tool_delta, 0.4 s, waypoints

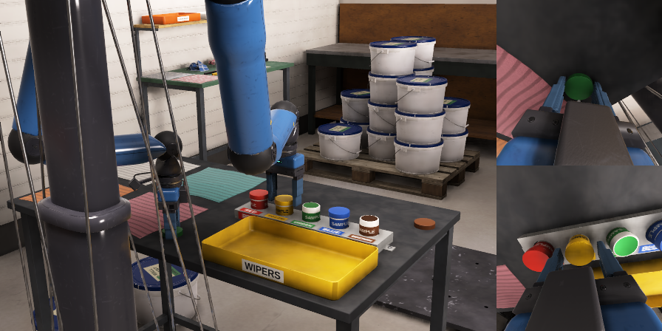R 80 568 1532, 0 100 0, 80 0 -60, 66. L -212 623 1467, 0 100 0, -3 0 -100, 52. Base. Camera 1485, -1 30 96, 100 3 0

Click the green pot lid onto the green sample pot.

R508515458500500500500 L500500437500500500490 B500500500
